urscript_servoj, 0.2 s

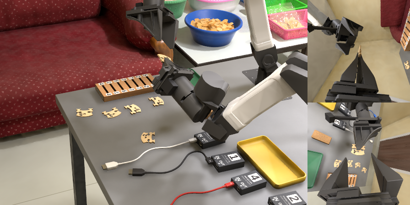R joints -16 18 76 79 48 38, 421 -262 219, 28 62 -73, 68 41 61, 68. L joints 44 53 87 -72 62 76, 431 -221 178, 26 -91 32, 48 -17 -86, 3. Camera 890 871 797, -31 -79 -53, -94 35 2
servoj([-0.2767, 0.3070, 1.3190, 1.3862, 0.8309, 0.6664]) # right
rq_move(24) # right
servoj([0.7674, 0.9300, 1.5166, -1.2519, 1.0811, 1.3239]) # left
rq_move(244) # left

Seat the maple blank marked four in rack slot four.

servoj([-0.2893, 0.3506, 1.3253, 1.3851, 0.7673, 0.8119]) # right
servoj([0.7698, 0.9421, 1.5026, -1.2911, 1.1136, 1.2817]) # left
rq_move(255) # left
